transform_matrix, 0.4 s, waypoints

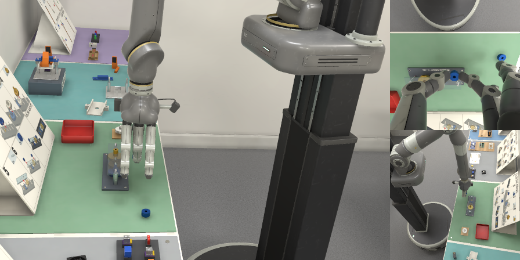R 452 -1 862, 0 0 -100, 24 97 0, 16, tips 0 -22 176, 30 94 176, 0 17 177, -30 95 176. Camera 749 1143 1502, -33 -84 -43, -94 33 10
matrix: -0.971 0.237 0.001 0.452 0.237 0.971 -0.004 -0.001 -0.002 -0.004 -1.000 0.862; gripper: 0.016; thumb: 0.000 -0.022 0.176; index: 0.030 0.094 0.176; middle: 0.000 0.017 0.177; ring: -0.030 0.095 0.176

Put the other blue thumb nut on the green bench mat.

matrix: -0.709 0.705 -0.005 0.443 0.705 0.709 -0.003 0.047 0.001 -0.006 -1.000 0.818; gripper: 0.001; thumb: 0.000 -0.011 0.172; middle: 0.000 0.001 0.171
